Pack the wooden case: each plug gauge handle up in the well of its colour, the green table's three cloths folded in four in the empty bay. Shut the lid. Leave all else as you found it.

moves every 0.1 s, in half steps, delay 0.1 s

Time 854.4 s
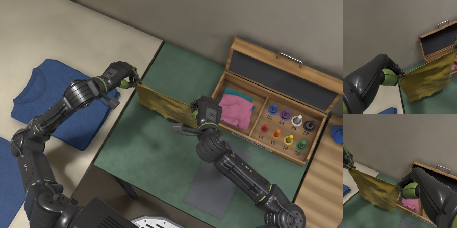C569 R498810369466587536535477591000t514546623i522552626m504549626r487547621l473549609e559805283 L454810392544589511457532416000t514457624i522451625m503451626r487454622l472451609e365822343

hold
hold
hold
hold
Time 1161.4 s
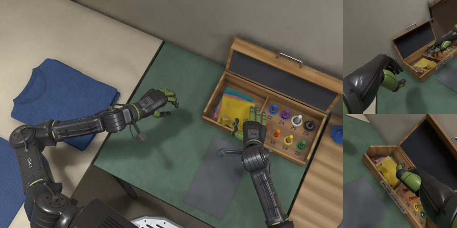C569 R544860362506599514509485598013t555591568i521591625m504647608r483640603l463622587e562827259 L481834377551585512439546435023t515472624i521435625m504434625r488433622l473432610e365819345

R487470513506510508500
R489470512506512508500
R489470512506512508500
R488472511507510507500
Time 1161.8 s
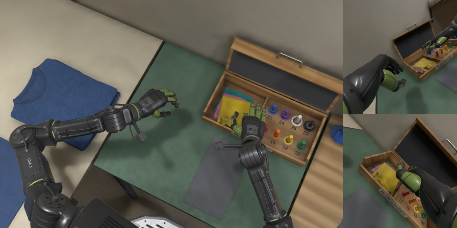C569 R542854366501598518518482597013t555591568i521591625m504647608r483640603l463622587e561826262 L481834377551585512439546435023t515472624i521435625m504434625r488433622l473432610e365819345

R491478508506508505500
R492482506503506505500
R495486503502504503500
hold
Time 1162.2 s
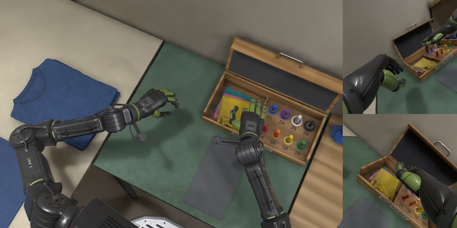C569 R540849368498598522526480594013t555591568i521591625m504647608r483640603l463622587e560827265 L480834377551585512439546435023t515472624i521435625m504434625r488433622l473432610e365819345

hold
R499498498
hold
Rm500493506r501496503l501498502
Rm500486510r502487510l505493508
Rm500486510r502487510l505495505
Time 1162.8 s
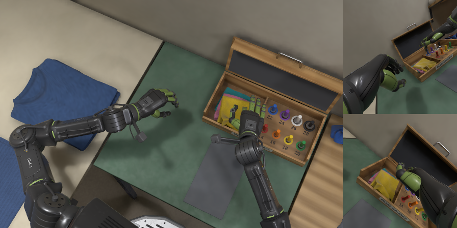C569 R539849369498597522526479594011t555591568i521591625m504643611r484637605l464621588e560827265 L480834377551585512439546435023t515472624i521435625m504434625r488433622l473432610e365819345

Rm499485509r501486509l504497503
Rm499485508r501486508l502497503
Rm500485507r501485507
Rm500484506r501485506l501496504
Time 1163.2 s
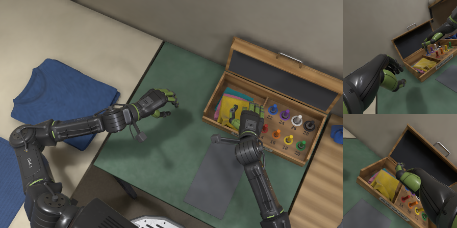C569 R539849369498597522526479594002t555591568i521591625m503624624r486619618l469615594e560827265 L480834377551585512439546435023t515472624i521435625m504434625r488433622l473432610e365819345

Rm500485504r501488504l502494505
Rt500499501m500488502r501491502l502494505
Rt499499502m500492501r500493501l502495504
Rt499499502m500493500r500494500l502495504
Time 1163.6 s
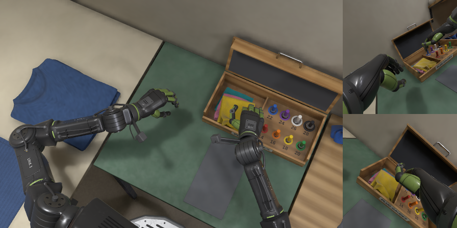C569 R539849369498597522526479594000t555590569i521591625m503606628r487604623l470608599e560827265 L480834377551585512439546435023t515472624i521435625m504434625r488433622l473432610e365819345

Rt499499502m500494500r500495500
Rm500495499r500495500
Rm500495499r500495499
R498500501t500500502m500496499r500495499
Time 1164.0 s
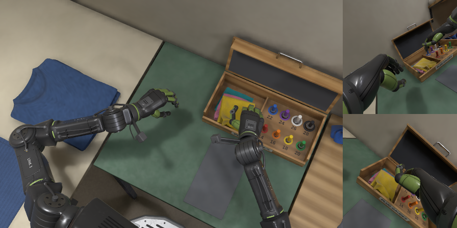C569 R539849369498597522526479594000t554589571i521591625m504599628r487597623l472602604e560827265 L480834377551585512439546435023t515472624i521435625m504434625r488433622l473432610e365819345

R493504505501502502500t500499502m500495499r500495499
R488508508m500496498
R486510512499502503500m500496498
R486512515501502504500
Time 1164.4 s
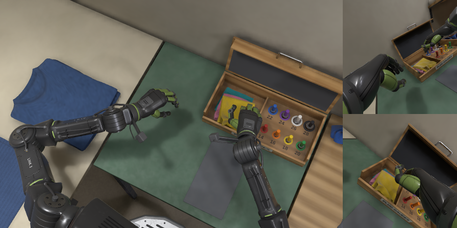C569 R538850370497597522527479594000t554588573i521591625m504593626r487591622l473601604e558828266 L480834377551585512439546435023t515472624i521435625m504434625r488433622l473432610e365819345

R485514517502502503500
R482516517502502503500
R481516518502502503500
R482516517502504503500
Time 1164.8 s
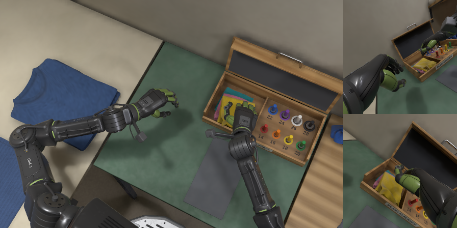C569 R534854375494597523529479593000t554588573i521591625m504591625r487591622l473601604e555830269 L480834377551585512439546435023t515472624i521435625m504434625r488433622l473432610e365819345

R482514517502504503500
R484514519502502503500
R481516518501502504500
R482516517
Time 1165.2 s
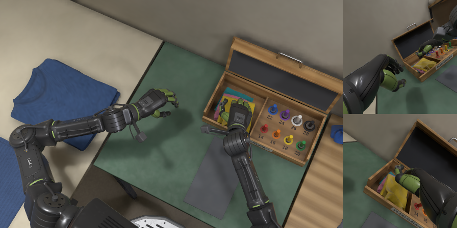C569 R530858379492597524532479592000t554588573i521591625m504591625r487591622l473602604e551832273 L480834377551585512439546435023t515472624i521435625m504434625r488433622l473432610e365819345

R484516516502502503500t499500500
R486520512502502503500
R488524508501502502500
R493524505t499500500
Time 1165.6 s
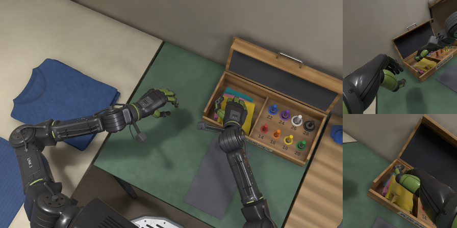C569 R527863383490596525534480592000t553588573i521591625m504591625r487591622l473602604e547834275 L480834377551585512439546435023t515472624i521435625m504434625r488433622l473432610e365819345

R496522501
R497516499
R499510498
Rt501500500
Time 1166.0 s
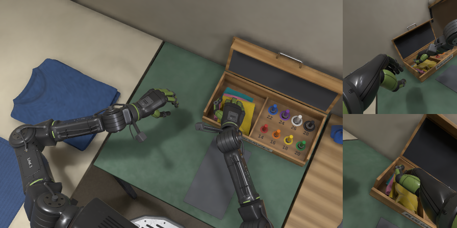C569 R526867384490596525534480592000t552588573i521591625m504591625r487591622l473602603e544836276 L480834377551585512439546435023t515472624i521435625m504434625r488433622l473432610e365819345

R501500497
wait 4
R501498497
R501500497
R501502497
R501502497
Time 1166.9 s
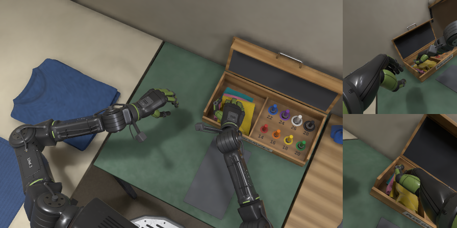C569 R526868384490596525534480592000t553588573i521591625m504591625r487591622l472603603e544836276 L480834377551585512439546435023t515472624i521435625m504434625r488433622l473432610e365819345

R501504497
R501504497
R501504497t499500500
R501504497
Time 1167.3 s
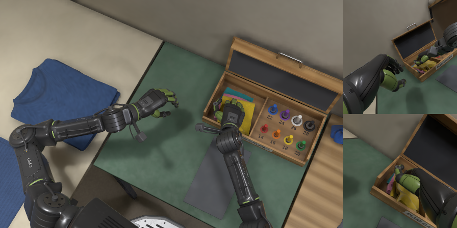C569 R526869383490596525534480592000t553588573i521591625m504591625r487591622l472603603e544836275 L480834377551585512439546435023t515472624i521435625m504434625r488433622l473432610e365819345

R501504497
R499502498
R499502498
R501504497t501500500
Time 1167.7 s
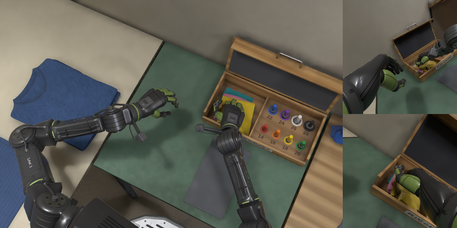C569 R526871384490596525534480592000t552588573i521591625m504591625r487591622l472603603e544837275 L480834377551585512439546435023t515472624i521435625m504434625r488433622l473432610e365819345

R501504497
R501502497
R501502497
R501502497
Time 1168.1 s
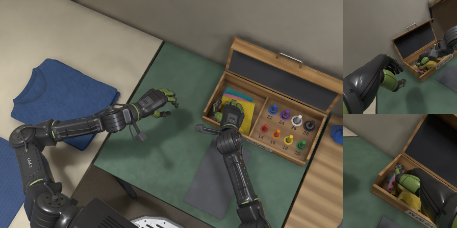C569 R526872383490596525534480592000t553588573i521591625m504591625r487591622l472603603e543837275 L480834377551585512439546435023t515472624i521435625m504434625r488433622l473432610e365819345

hold
R501500497
hold
hold
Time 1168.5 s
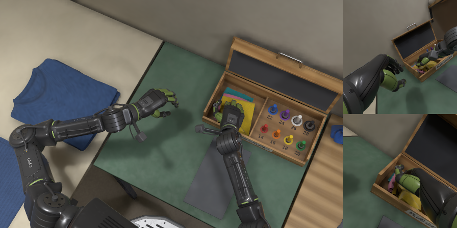C569 R526872383490596525534480592000t553588573i521591625m504591625r487591622l472603603e543837275 L480834377551585512439546435023t515472624i521435625m504434625r488433622l473432610e365819345

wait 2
R500498500
R501500502t499500500e502494506
R501500502e502492506
R504500502
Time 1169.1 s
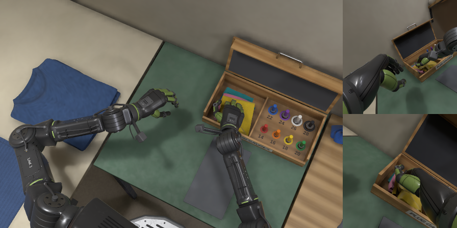C569 R526873384490596525534480592000t553588573i521591625m504591625r487591622l472603603e543837275 L480834377551585512439546435023t515472624i521435625m504434625r488433622l473432610e365819345

R502498506
R502498506
R502498506t501500500
R503498505
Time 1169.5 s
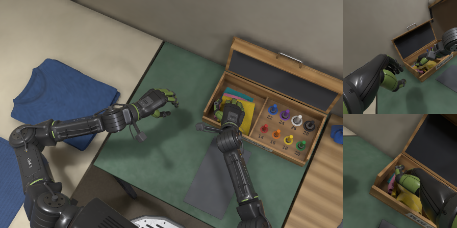C569 R526873386490596525534480592000t552588573i521591625m504591625r487591622l472603603e543836276 L480834377551585512439546435023t515472624i521435625m504434625r488433622l473432610e365819345

R503496505
R503498505
R502498506
R502496506
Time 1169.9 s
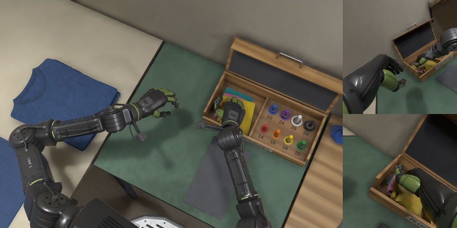C569 R527873387490596525534480592000t553588573i521591625m504591625r487591622l472603603e542835278 L480834377551585512439546435023t515472624i521435625m504434625r488433622l473432610e365819345

R502496506
R503498505
R503498505
R502498503
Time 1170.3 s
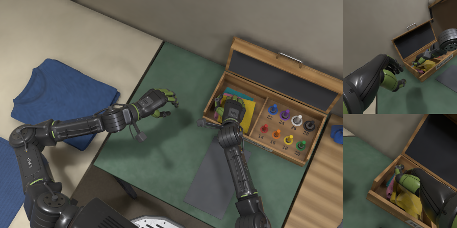C569 R527873389490596525534480592000t553588573i521591625m504591625r487591622l472603603e542835279 L480834377551585512439546435023t515472624i521435625m504434625r488433622l473432610e365819345

R501498502
hold
Rt499500500
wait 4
R501492497t501500500
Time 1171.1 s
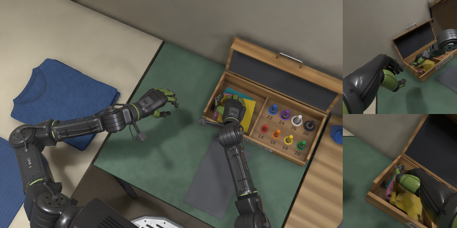C569 R527873390490596525534480592000t552588573i521591625m504591625r487591622l472603603e541834280 L480834377551585512439546435023t515472624i521435625m504434625r488433622l473432610e365819345

R501488497
R501480497
R501474497
R504470495
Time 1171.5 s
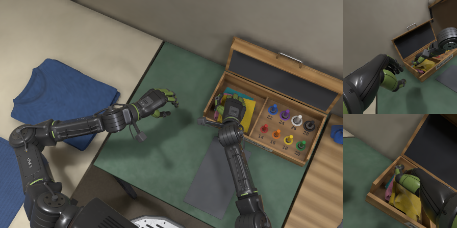C569 R527871390490596525534480592000t553588573i521591625m504591625r487591622l472603603e542834280 L480834377551585512439546435023t515472624i521435625m504434625r488433622l473432610e365819345

R504468492
R505466489501500497500
R508468487
R509470484
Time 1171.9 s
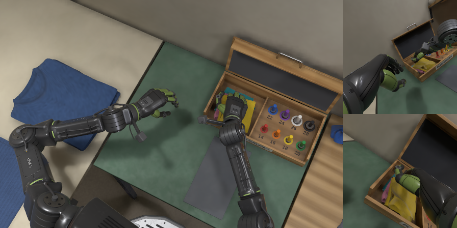C569 R528866389491596525534479592000t553588573i521591625m504591625r487591622l472603603e544832280 L480834377551585511439546435023t515472624i521435625m504434625r488433622l473432610e365819345

R509470484499500498500
R509470484501500497500
R510470483501498497500
R510472483t499500500
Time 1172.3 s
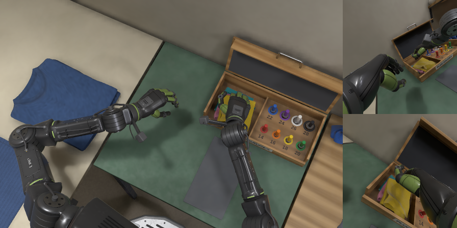C569 R530859386492597525534479592000t553588573i521591625m504591625r487591622l472603603e547831278 L480834377551585511439546435023t515472624i521435625m504434625r488433622l473432610e365819345

R510470483501498497500
R512472482
R513474479502500499500
R514478478502498499500e521490485
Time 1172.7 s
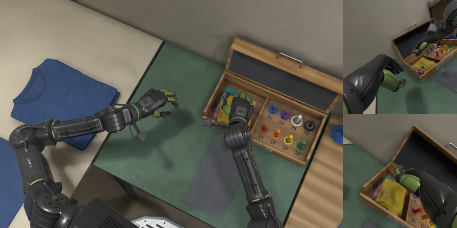C569 R532853383494597526532478592000t552588573i521591625m504591625r487591622l472603603e550829276 L480834377551585511439546435023t515472624i521435625m504434625r488433622l473432610e365819345

R516480477501498497500t501500500
R516478477501498497500
R516478477502498499500
R517480476502498499500
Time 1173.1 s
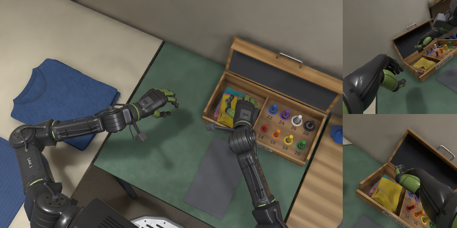C569 R536848378496596526531476592000t553589573i521591625m504591625r487591622l472603603e555828272 L480834377551585511439546435023t515472624i521435625m504434625r488433622l473432610e365819345

R516480477501498497500
R516480477501498497500
R516478477501498497500
R516480477501498497500
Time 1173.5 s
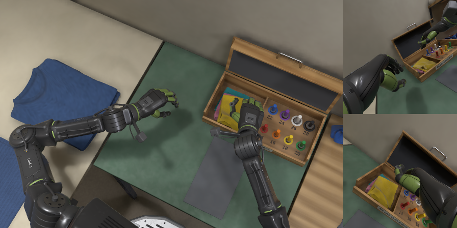C569 R539844374497596527529475592000t553588573i521591625m504591625r487591622l472603603e558826268 L480834377551585512439546435023t515472624i521435625m504434625r488433622l473432610e365819345

R516478477
R513482479502498499500
R512484482
R508488487502500499500
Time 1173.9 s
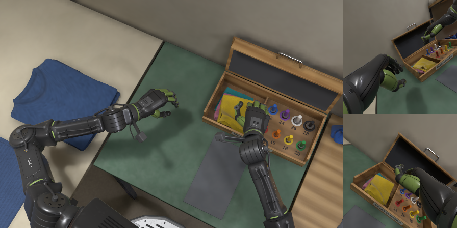C569 R542840370498596528528474592000t553588573i521591625m504591625r487591622l472603603e561825264 L480834377551585512439546435023t515472624i521435625m504434625r488433622l473432610e365819345

R508490490t499500500
R503494493
hold
Rt499499499
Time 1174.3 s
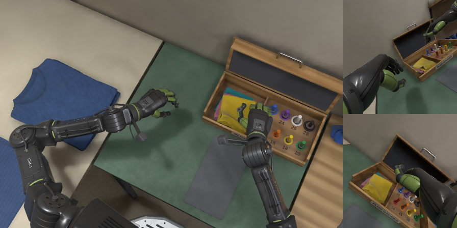C569 R544838367499596529527473592000t552588573i521591625m504591625r487591622l472603603e563824262 L481834377551585512439546435023t515472624i521435625m504434625r488433622l473432610e365819345

Rt500499500
R499496498t506494507i500494500m500494500r500494500l500495503
R499490498502500499500t508480524i500488500m500488500r500488500l500490505
R500484500503502498500t495464540i500488500m500488500r500488500
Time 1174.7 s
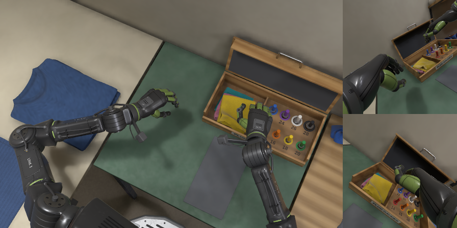C569 R544838367499596529527473592000t555585576i521588625m504588625r487588622l472600605e563824262 L481834377551585512439546435023t515472624i521435625m504434625r488433622l473432610e365819345

R503476501505502497500t467452543i500488500m500488500r500488500l500490504
R504468502507504495500t456459530i500488500m500488500r500488500l500489502
R504462502508506494500t465476513i500488500m500488500r500488500l500489501
R502456503510506493500t483482503l500489500
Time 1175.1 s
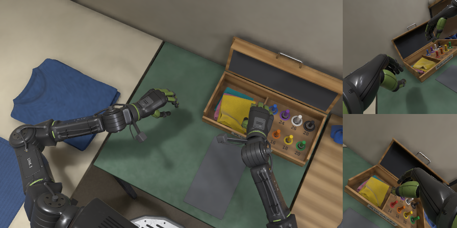C569 R545834368502595532528469591019t531540622i521574625m504574625r487574622l472588609e563823263 L481834377551585512439546435023t515472624i521435625m504434625r488433622l473432610e365819345

R505454504510506493500t496476501i500499499m500501499r500498500l500487500
R505454504508506494500t498499500i500496500m500496500r500496500l500487500
R505456504508506494500t500507499l501489500e503484512
R506456505510506493500
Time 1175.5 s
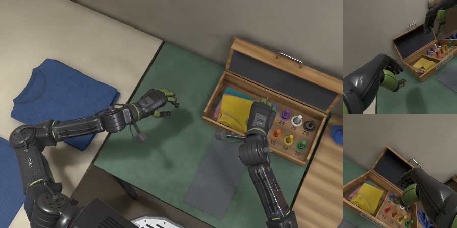C569 R546823370508592539531461587031t514521626i521566625m504567625r487566622l472570610e563821266 L481834377551585512439546435023t515472624i521435625m504434625r488433622l473432610e365819345

R510458508510506493500
R510458510509506496500
R512460514508506494500
R514462517508506494500
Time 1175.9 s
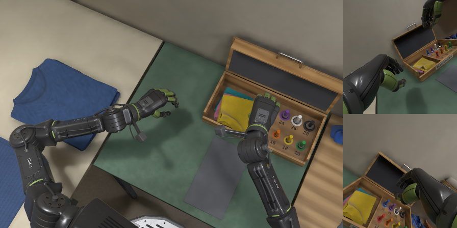C569 R549814373514589544533454582018t515530624i521563626m504564625r487563622l473566609e563818268 L481834377551585512439546435023t515472624i521435625m504434625r488433622l473432610e365819345

R515464519508504494500
R518466519508504494500
R519468521508506494500
R520470522508504494500
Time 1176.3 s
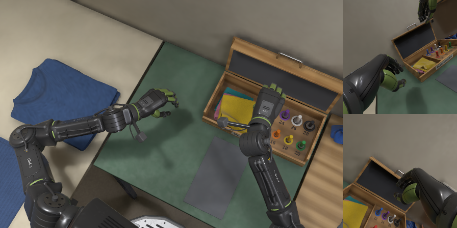C569 R553807377519585549534448578018t515530624i521563626m504564625r487563622l473566609e562815272 L480834377551585512439546435023t515472624i521435625m504434625r488433622l473432610e365819345

R520470522508504494500
R520470522507504495500
R520472525505504497500
R521474527505502497500
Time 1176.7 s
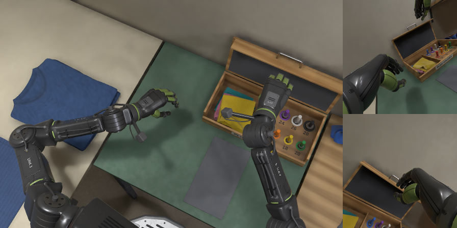C569 R558801383524582552534443574018t515530624i521563626m504564625r487563622l473566609e561813276 L481834377551585512439546435023t515472624i521435625m504434625r488433622l473432610e365819345

R520480530505502497500
R520484532505502497500
R521490534505502497500e490484521
R521494534
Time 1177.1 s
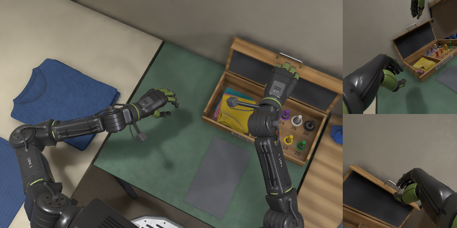C569 R562797391527580554534440572018t515530624i521563626m504564625r487563622l473566609e559810281 L480834377551585512439546435023t515472624i521435625m504434625r488433622l473432610e365819345

R519496535503502501500
R518498536
R517500532502500499500
R514498527
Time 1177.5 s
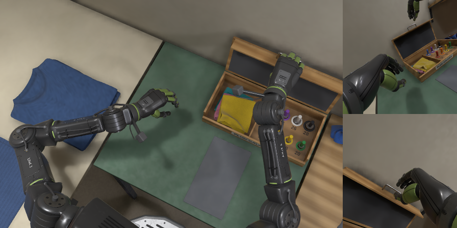C569 R566797398527579555535439571018t515530624i521563626m504564625r487563622l473566609e556806286 L480834377551585512439546435023t515472624i521435625m504434625r488433622l473432610e365819345

R511498519
R508498512
R505498504
hold
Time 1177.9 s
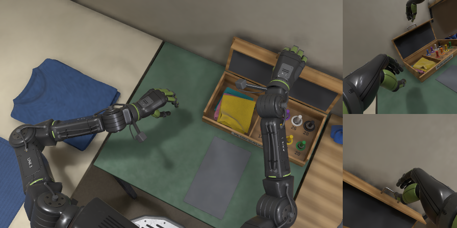C569 R569797404527579555534439571018t515530624i521563626m504564625r487563622l473566609e554804289 L480834377551585512439546435023t515472624i521435625m504434625r488433622l473432610e365819345

hold
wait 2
R501500497
R502500499
R503500501
